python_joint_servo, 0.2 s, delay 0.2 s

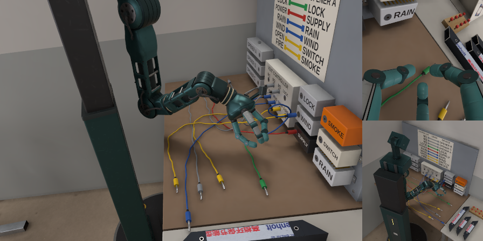R joints 51 -10 134 20 -68 97, 322 -321 117, 16 -75 -64, -97 -25 4, 27, tips 0 -22 152, 19 11 152, -19 11 152. Torso joints 677. Base. Camera -55 -872 605, 21 83 -52, 94 -31 -11
arm.servo_j([0.882, -0.168, 2.335, 0.343, -1.191, 1.700])
arm.gripper.move(0.027)
arm.move_thumb(0.000, -0.022, 0.152)
arm.move_index(0.019, 0.011, 0.152)
arm.move_middle(-0.019, 0.011, 0.152)
torso.move(0.677)
base.move(0.000, 0.000, 0.000)

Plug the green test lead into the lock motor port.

arm.servo_j([0.717, -0.154, 2.190, -0.039, -1.110, 1.772])
arm.move_middle(-0.019, 0.010, 0.152)
